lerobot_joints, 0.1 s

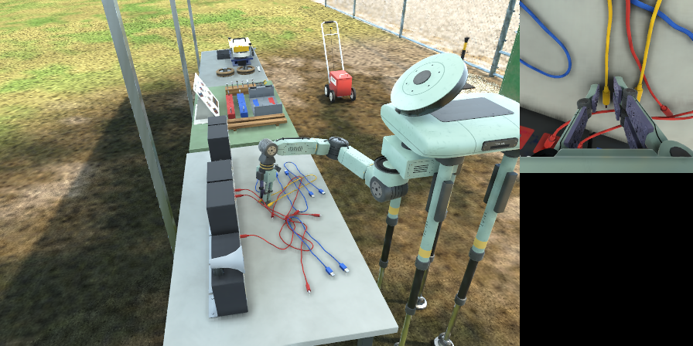R joints 79 89 -75 98 94 -95 -14, 705 -243 842, 15 10 -98, -55 84 0, 23. Torso joints 569. Base. Camera 820 1087 1808, -7 -85 -53, -99 12 -7
{"j1.pos": 78.9, "j2.pos": 89.3, "j3.pos": -75.3, "j4.pos": 97.8, "j5.pos": 93.9, "j6.pos": -94.8, "j7.pos": -13.7, "grip.pos": 19, "t1.pos": 568.9, "forward.pos": 0.0, "left.pos": 0.0, "turn_left.pos": 0.0}

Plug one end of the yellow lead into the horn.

{"j1.pos": 78.9, "j2.pos": 89.1, "j3.pos": -75.5, "j4.pos": 97.9, "j5.pos": 93.7, "j6.pos": -94.7, "j7.pos": -13.7, "grip.pos": 0, "t1.pos": 569.0, "forward.pos": 0.2, "left.pos": 0.0, "turn_left.pos": 0.0}
